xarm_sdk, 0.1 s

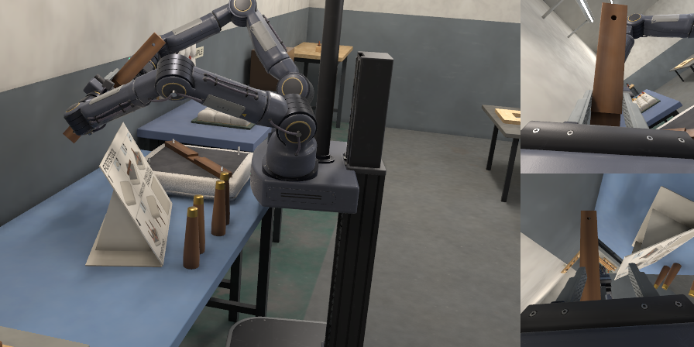R 587 -56 338, 27 81 -52, -74 -17 -65, 63. L 574 39 396, -25 -91 34, -76 -4 -65, 43. Base. Camera 70 1793 734, 4 -95 -32, -100 -7 6
right.set_servo_cartesian([587.2, -55.8, 337.6, -128.8, 33.6, -42.6])
right.set_gripper_position(489)
left.set_servo_cartesian([573.7, 38.6, 395.9, -62.0, -43.0, 144.8])
left.set_gripper_position(336)
base.move(0.0, 0.0, 0.0)

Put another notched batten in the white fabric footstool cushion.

right.set_servo_cartesian([603.3, -40.4, 361.1, -120.4, 40.4, -36.6])
left.set_servo_cartesian([568.5, 36.4, 401.7, -59.8, -41.7, 141.8])
left.set_gripper_position(223)
base.move(-0.1, 0.2, 0.0)
